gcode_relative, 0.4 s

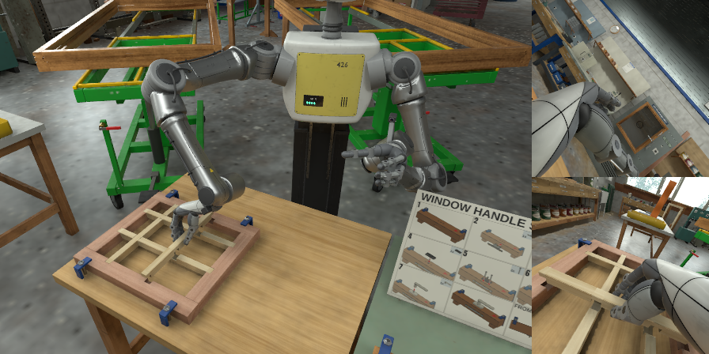R 565 -406 68, 27 -17 -95, -36 -93 7, 15, tips 17 40 135, 27 72 138, 7 71 138, -11 77 131. L 606 72 403, 50 -85 16, -84 -52 -14, 104, tips 9 10 133, 25 -112 135, 6 -113 135, -11 -113 131. Base. Camera 1316 -57 821, -82 -11 -56, -13 99 0

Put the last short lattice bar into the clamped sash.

T1 G91 G1 X0.1 Y1.0 Z-0.8 A0.0 B0.0 C0.0 S0.0
